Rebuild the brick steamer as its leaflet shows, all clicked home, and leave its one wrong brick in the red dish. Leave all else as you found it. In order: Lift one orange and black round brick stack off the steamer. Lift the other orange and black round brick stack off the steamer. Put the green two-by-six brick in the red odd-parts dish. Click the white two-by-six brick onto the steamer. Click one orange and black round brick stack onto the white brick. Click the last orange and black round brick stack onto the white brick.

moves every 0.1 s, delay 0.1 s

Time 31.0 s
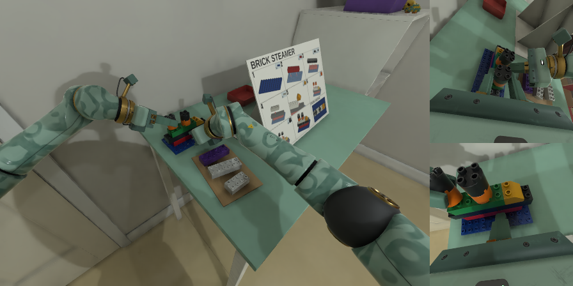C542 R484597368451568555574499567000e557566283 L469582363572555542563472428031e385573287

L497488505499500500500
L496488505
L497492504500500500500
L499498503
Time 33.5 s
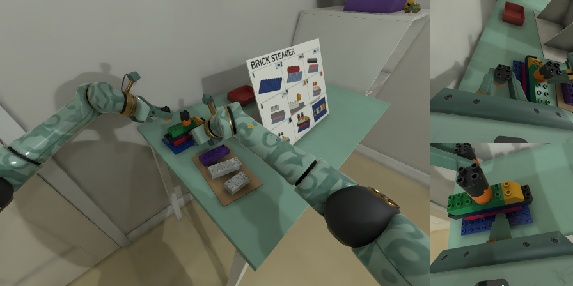C542 R484597368451568555574499567000e557566283 L459589384562557554566499425031e390574293

L500522501
L500516501
L500511501
L500505502500500500519
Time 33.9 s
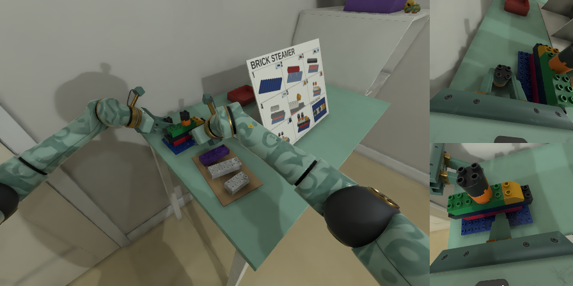C542 R484597368451568555574499567000e556566283 L459599384562557554566499425031e391578291

hold
hold
hold
hold
hold
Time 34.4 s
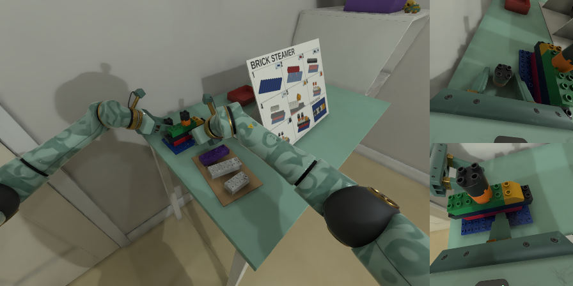C542 R484597368451568555574499567000e556566283 L459600384562557554566500425050e391578291

L497487498
L494471495
L493460491
L496457487499500500500e488482499
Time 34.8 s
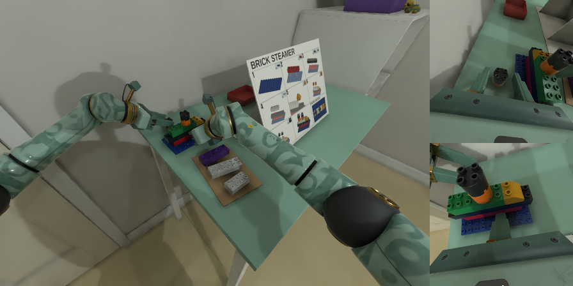C542 R484597368451568555574499567000e556566283 L458591382562557554566500425050e389575291

L508464478e491487498
L520476471
L524488472
L523496476499500500500
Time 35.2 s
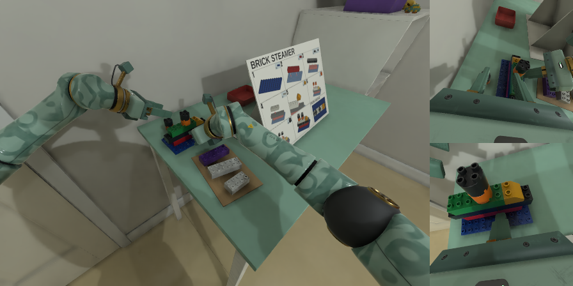C542 R484597368451568555574499567000e556566283 L462576371562557554566500425050e385569290

L518500483
L512501489
L506501495
L502501499
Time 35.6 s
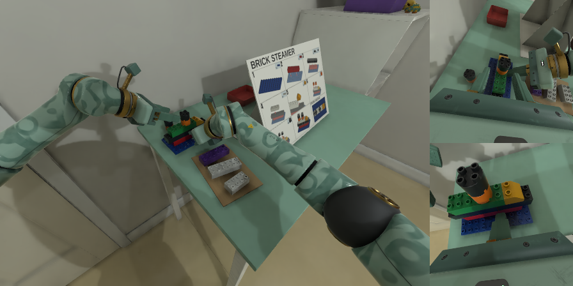C542 R484597368451568555574499567000e556566283 L469575364561557554567499425050e385569290

hold
hold
L500502502
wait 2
L507508507500500501500
L515514513
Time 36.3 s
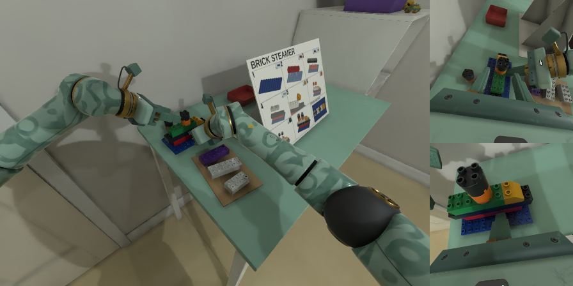C542 R484597368451568555574499567000e556566283 L470575364562557554566499425050e385569290

L517515515
L514514513
L511512511
L508510509
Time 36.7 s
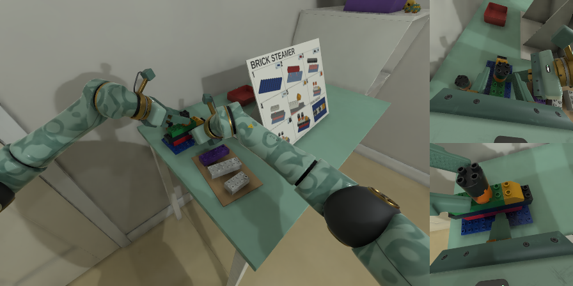C542 R484597368451568555574499567000e556566283 L475580368561558554566500425050e391573294

L504506506
L502503503
hold
hold
